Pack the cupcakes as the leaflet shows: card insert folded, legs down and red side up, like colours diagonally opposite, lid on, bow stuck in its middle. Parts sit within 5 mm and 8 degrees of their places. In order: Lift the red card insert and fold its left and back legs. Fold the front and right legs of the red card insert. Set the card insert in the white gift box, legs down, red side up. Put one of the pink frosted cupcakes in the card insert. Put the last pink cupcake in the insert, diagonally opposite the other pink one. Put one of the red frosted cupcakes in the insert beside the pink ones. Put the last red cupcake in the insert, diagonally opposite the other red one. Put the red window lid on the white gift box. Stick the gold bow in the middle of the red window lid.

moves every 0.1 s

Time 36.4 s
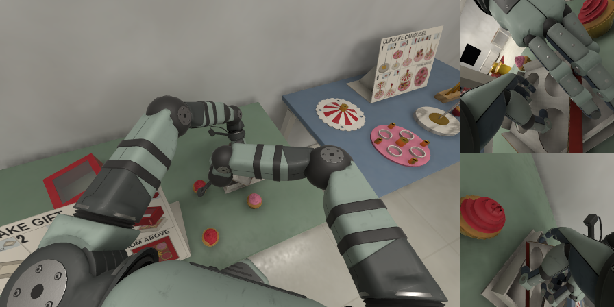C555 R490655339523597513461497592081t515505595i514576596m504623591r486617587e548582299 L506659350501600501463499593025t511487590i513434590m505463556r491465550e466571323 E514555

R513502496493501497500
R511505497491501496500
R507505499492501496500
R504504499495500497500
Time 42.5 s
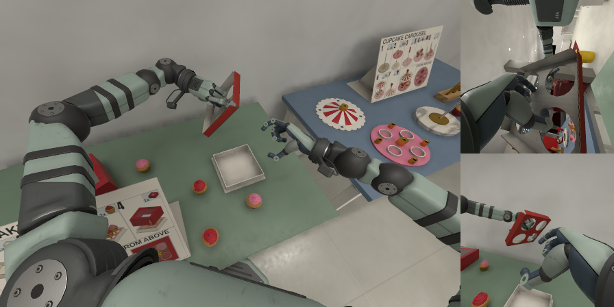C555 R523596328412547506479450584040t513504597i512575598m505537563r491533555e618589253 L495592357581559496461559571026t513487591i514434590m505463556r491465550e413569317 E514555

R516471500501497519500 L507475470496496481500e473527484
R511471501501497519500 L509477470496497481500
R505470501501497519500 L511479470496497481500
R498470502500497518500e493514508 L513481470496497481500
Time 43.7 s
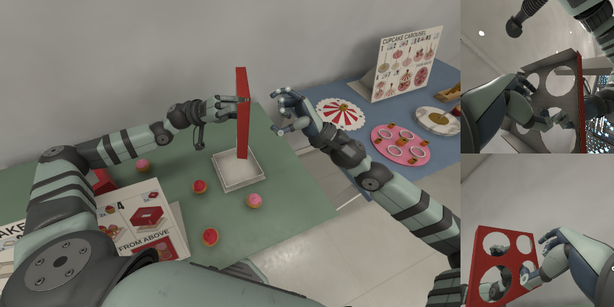C555 R522573330400500499499443582040t513504597i512575598m505537563r491533555e614598256 L508572329600500501499582557026t513487591i514434590m505463556r491465550e403593308 E514555

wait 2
R500499499
hold
R499499499
L500500498
R499499498
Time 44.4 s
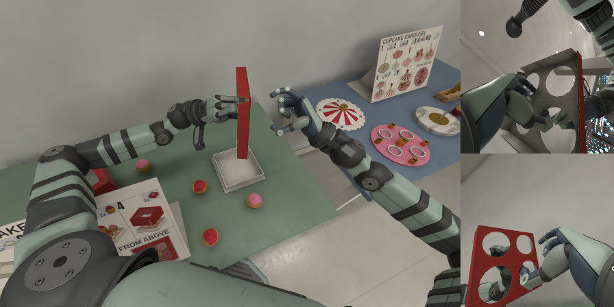C555 R522572330400500499499443582040t513504597i512575598m505537563r491533555e614598257 L508573329600501501499582557026t513487591i514434590m505463556r491465550e403593308 E514555

hold
hold
R496499498
R491500497
R484500495500500499500 L500499499
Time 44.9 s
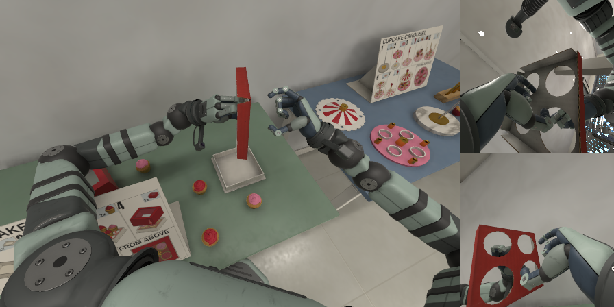C555 R520572330400500499499443582040t513504597i512575598m505537563r491533555e613599257 L508573329600501501499582557026t513487591i514434590m505463556r491465550e403593308 E514555

R479499493500500498500
R477499493
R478499494500500499500
R482500497
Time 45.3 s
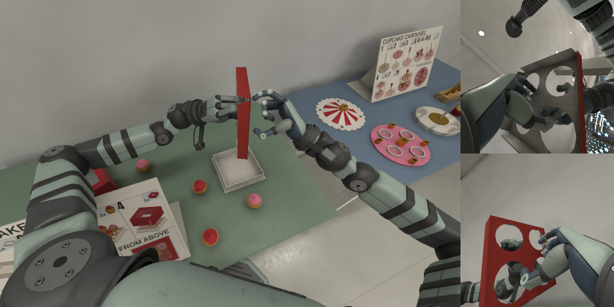C555 R511572328400502499498443582040t513504597i512575598m505537563r491533555e611599262 L508573329600501501499582557026t513487591i514434590m505463556r491465550e403593308 E514555

R486500498
R491500498
R495499498
hold
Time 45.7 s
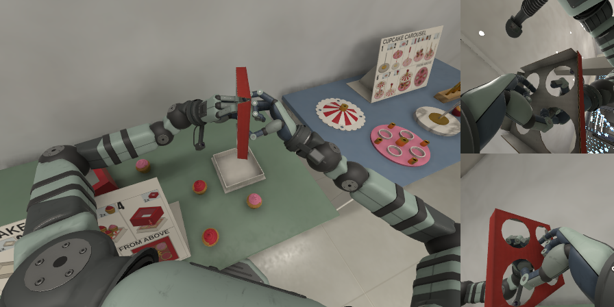C555 R506573328400502499498443582040t513504597i512575598m505537563r491533555e608600264 L508573329600501501499582557026t513487591i514434590m505463556r491465550e403593308 E514555

hold
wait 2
R500500499t500502498i500498498
R500499500500501499500t500505495i500494494
Rt500508494i501491494
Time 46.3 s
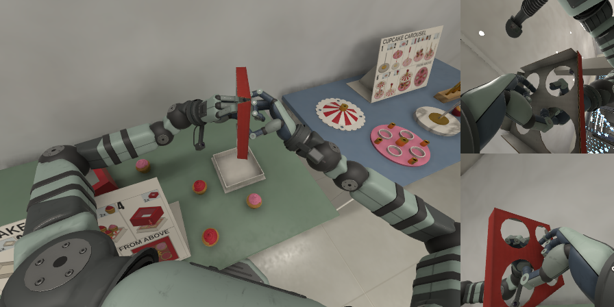C555 R506573328400503500498443582034t513507594i512571594m505537563r491533555e608600265 L508573329600501501499582557026t513487591i514434590m505463556r491465550e403593308 E514555

R500499499t500510496i501490497
Rt500501500i500499499
Rt500500501i500498499m500500498r500501498
Rm500500497r500500498
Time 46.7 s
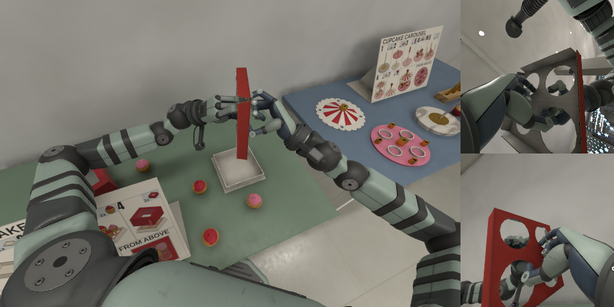C555 R506573328400503500498443582028t513511592i513567591m505537561r491534554e608600265 L508573329600501501499582557026t514487591i514434590m505463556r491465550e403593308 E514555

Rt500504499i501494499r500500497
Rt501504498m500500497
Rr500500498 Lt499495500
Rt500503499i501495499m500500498r500501498 Lt499497500i500503500
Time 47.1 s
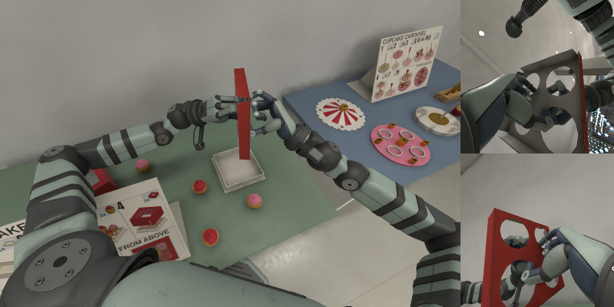C555 R506572328400503500498443582026t514513591i513566591m505537558r491534552e608600265 L508573329600501501499582557025t514487591i514434590m505463556r491465550e403593308 E514555

Rm500500498 Lt500499500i500501500
Lt500501500i500499500
Lt499501500
Lt500502500i500499500
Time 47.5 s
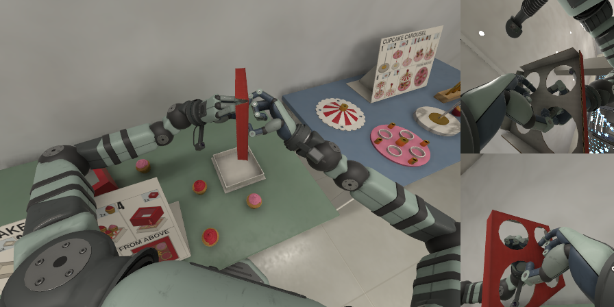C555 R506573328400503500498443582025t513513591i514565591m505537556r491535550e608600265 L508573329600500501499582557027t514488591i514433590m505463556r491465550e403593308 E514555

Li500499500
Lt500504501i500497501
Lt499506504i499492506m500500502r500500502
Li499494505m500500504r500501503
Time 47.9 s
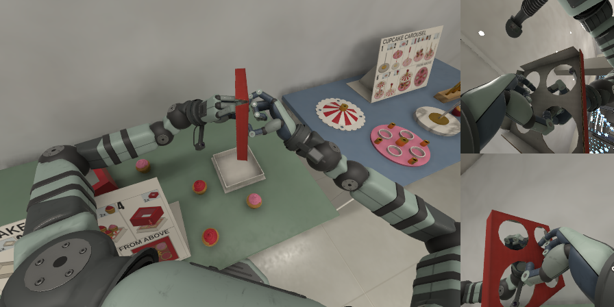C555 R506573328400503500498443582025t513513591i514565591m505537556r491535550e608600265 L508573329600501501499582557035t513493594i513428594m505464557r491465551e403593308 E514555

Lm500500505r500501504
hold
L498499498m500500502r500500502
L494499498m500500501
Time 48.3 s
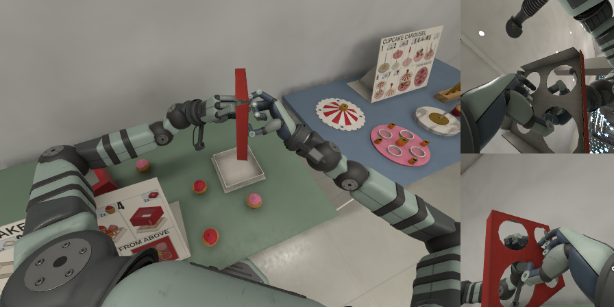C555 R506573328400503500498443582025t513513591i514565591m505537556r491535550e608600265 L508573329600501501499582557037t513495595i513426596m505464562r491466555e403592308 E514555

L485500498m500500501r500500501
L477500499
L467500500500500501500e483499484
R499500499 L460501503500500503500e480498480
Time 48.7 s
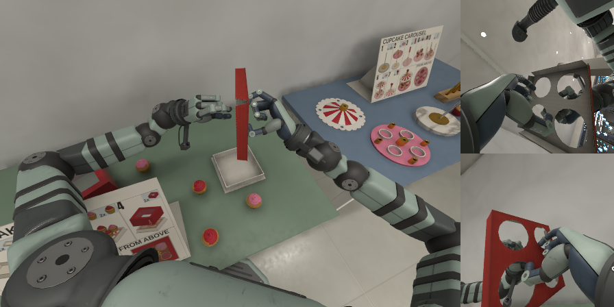C555 R506572328400503500498443582025t513513591i514565591m505537556r491535550e608600265 L496573330600502501498582557037t513495595i513426596m505464562r491466555e397591303 E514555

R500503500501499498500e499501501 L460504509498499507500
R500509502502498495500e499499502 L464507515497497511500
R501516505503497490500e500495503 L469510520496496514500
R501521508504496486500 L471512522495496517500
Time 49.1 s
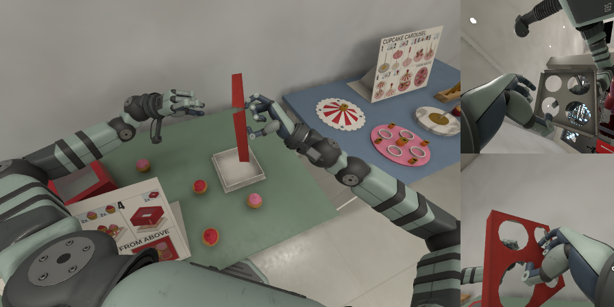C555 R506578330401514496489441580025t513513591i514565591m505537556r491535550e609599265 L481577337598519505481583553037t513495595i513426596m505464562r491466555e389587295 E514555

R501525510505496484500 L471516521495495519500
R500526510505495483500 L470518519495495519500
R500527510505495483500 L469520516495495518500
R500527510505495483500 L469522514495495518500
